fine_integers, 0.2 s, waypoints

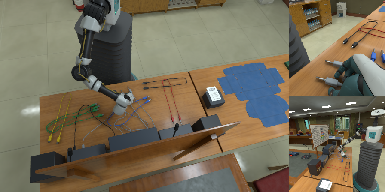R 231 -367 14, -46 42 -79, 67 74 0, 14, tips 16 26 124, 15 67 125, 7 44 74, -10 40 66, -22 39 59. Base. Camera 441 -945 1231, -5 45 -89, 96 27 8
23083,-36725,1390,-8994,-23367,-3129,1411,1577,2622,12397,1533,6712,12493,665,4354,7422,-974,4026,6612,-2162,3937,5929,0,0,0

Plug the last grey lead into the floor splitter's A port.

23083,-36716,1364,-9142,-23331,-3174,1084,1477,3022,12397,1533,6412,12493,657,4290,7343,-974,4027,6621,-2119,3978,5839,-8,9,-2
